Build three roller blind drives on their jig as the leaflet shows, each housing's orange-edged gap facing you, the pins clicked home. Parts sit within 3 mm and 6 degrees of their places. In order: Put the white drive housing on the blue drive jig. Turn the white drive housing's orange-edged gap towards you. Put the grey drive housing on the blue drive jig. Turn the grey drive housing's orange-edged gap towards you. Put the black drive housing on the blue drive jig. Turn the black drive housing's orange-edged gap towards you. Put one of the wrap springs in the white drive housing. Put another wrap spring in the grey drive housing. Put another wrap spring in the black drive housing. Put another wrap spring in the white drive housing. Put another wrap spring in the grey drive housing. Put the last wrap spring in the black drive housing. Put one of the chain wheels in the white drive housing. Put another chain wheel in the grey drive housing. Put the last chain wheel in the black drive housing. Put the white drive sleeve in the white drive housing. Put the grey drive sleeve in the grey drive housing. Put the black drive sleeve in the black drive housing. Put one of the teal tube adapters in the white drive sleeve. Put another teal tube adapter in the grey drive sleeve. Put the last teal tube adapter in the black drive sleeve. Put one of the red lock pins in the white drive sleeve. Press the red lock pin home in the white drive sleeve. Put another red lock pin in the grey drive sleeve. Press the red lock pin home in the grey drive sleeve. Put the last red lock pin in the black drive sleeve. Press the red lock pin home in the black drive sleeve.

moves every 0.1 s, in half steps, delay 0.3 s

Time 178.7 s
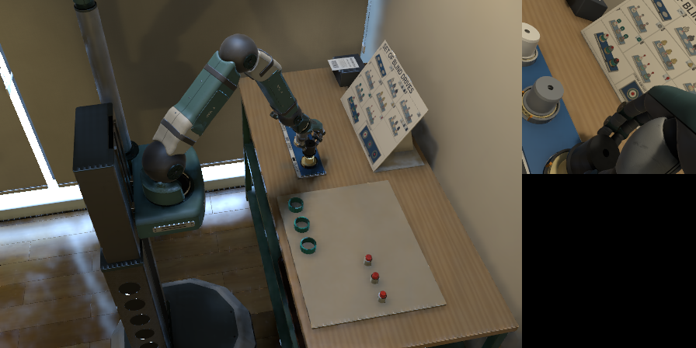C546 R545830597500600500577500563036t516521624i524572625m507572625e490702546

R500524500
R499528498
R499530498
R500528500
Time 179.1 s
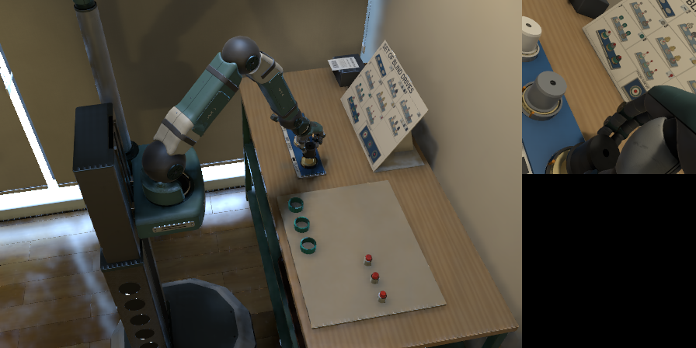C546 R546834597500600500577500563036t516521624i524572625m507572625e492705548

R500520500
R500512500
R500506500
hold
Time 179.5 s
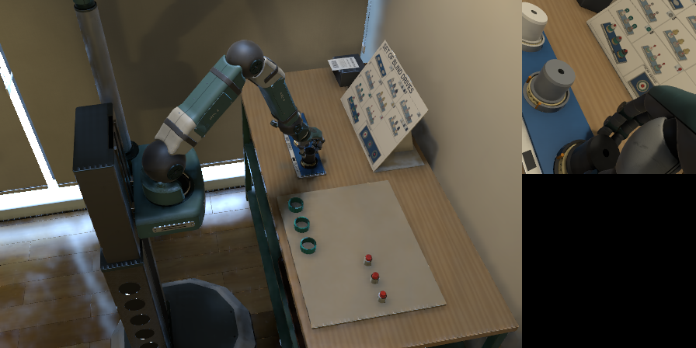C546 R546840597500600500577500563036t516521624i524572625m507572625e494709549

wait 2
Rt500506499i500497499m500497499
R500496500t500501500i500499500m500499500
R500490500t500498500i500502500m500502500
R499486498t500496500i500504500m500504500
